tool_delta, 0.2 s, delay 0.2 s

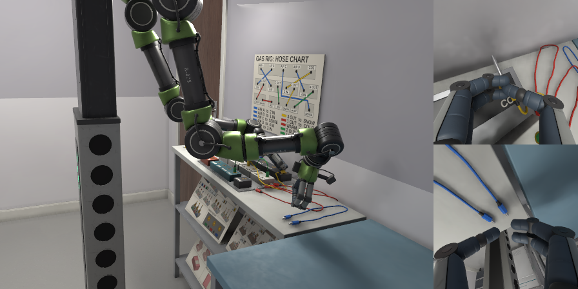R 253 424 951, -28 95 -12, -2 -13 -99, 16, tips 0 -17 130, 12 16 130, -12 16 131. L 303 436 1344, 66 72 -24, -9 -24 -97, 0, tips 0 3 127, 12 -3 130, -12 -2 130. Base. Camera 1334, 1 24 97, 100 -3 0

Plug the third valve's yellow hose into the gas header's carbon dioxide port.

R500500500500500500501t500500500i500500500m500500500 L499503500500500500500t500503501i500500500m500497501 B500500500
